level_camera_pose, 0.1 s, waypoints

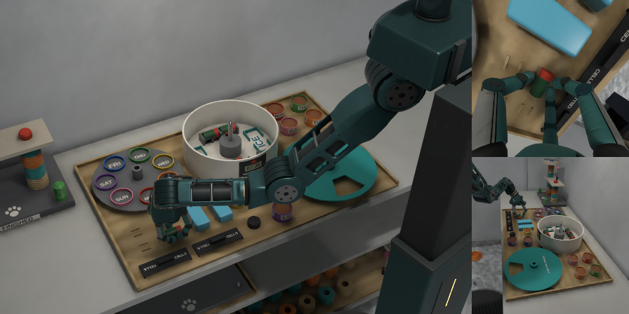R -154 1303 1152, 12 99 7, 47 0 -88, 24, tips 0 -39 153, 10 6 153, -8 5 152. Base. Camera 1333, 0 67 74, 100 0 0
R461826538512599507547500412024t500500500i500500500m500500500 B500500500

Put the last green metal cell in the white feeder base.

R461826538512599506547500412024t500499501m500500501
